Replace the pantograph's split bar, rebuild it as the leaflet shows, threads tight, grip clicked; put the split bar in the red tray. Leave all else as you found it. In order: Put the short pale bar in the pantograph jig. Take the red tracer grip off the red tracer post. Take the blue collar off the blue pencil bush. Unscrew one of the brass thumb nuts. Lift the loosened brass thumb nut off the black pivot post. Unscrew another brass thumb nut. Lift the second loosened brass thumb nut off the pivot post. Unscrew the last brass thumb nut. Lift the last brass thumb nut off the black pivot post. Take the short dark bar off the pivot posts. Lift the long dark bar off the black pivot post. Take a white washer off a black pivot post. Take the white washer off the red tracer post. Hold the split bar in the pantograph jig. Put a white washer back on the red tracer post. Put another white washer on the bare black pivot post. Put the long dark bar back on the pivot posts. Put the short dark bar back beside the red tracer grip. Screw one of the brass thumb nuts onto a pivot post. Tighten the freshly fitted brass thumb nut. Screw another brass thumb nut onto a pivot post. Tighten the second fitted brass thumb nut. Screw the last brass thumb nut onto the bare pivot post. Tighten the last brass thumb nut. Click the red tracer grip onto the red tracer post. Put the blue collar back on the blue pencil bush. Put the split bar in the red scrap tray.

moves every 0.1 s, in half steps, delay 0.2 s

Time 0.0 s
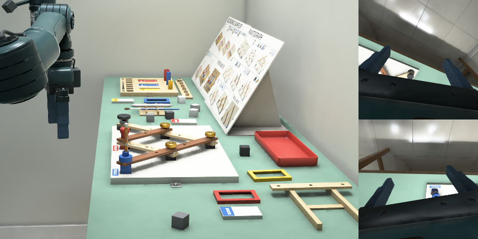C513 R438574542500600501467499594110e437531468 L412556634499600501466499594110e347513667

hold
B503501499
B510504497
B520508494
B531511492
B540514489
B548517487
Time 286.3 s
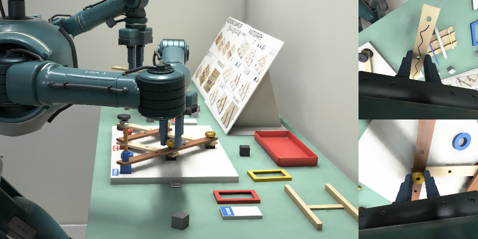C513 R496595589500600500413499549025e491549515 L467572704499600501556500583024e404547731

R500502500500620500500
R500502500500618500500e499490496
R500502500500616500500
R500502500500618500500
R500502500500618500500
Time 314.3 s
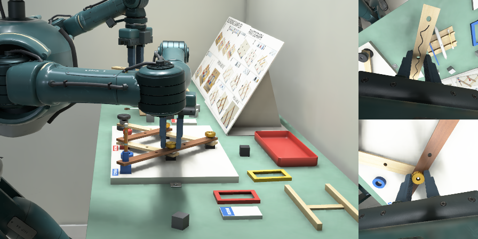C513 R496596589499600500598501480025e491547515 L467572704499600501556500583024e404547731

R501500502500578500500
R501500502500570500500
R501500502502568499500
R500500500502568499500
R500500500500568500500
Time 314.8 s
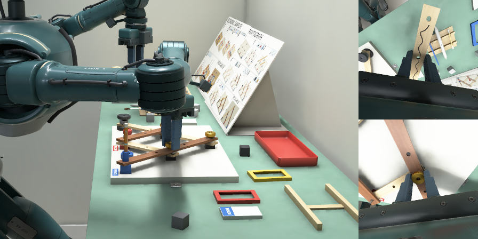C513 R496596589499600500554500416025e491545515 L467572704499600501556500583024e404547731

R501500502500566500500
R501500502500568500500
R500500500500568500500e499490496
R500500500500566500500
R500500500500568500500
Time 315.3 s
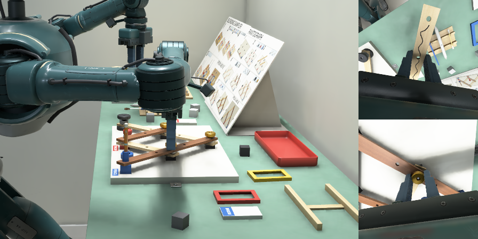C513 R496596589500600500494500400025e491545514 L467572704499600501556500583024e404547731

R500500500500564500500
R500500500500550500500
R500500500500534500500
R500500500500524500500
R500500500500490500500
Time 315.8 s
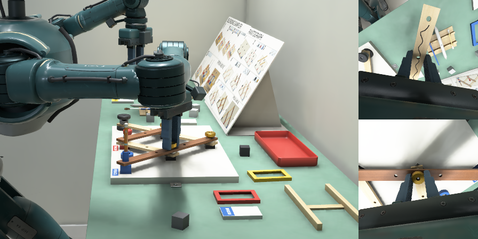C513 R496596589500600500444500417024e490544514 L467572704499600501556500583024e404547731

hold
hold
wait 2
R500500500500500500518
hold
hold
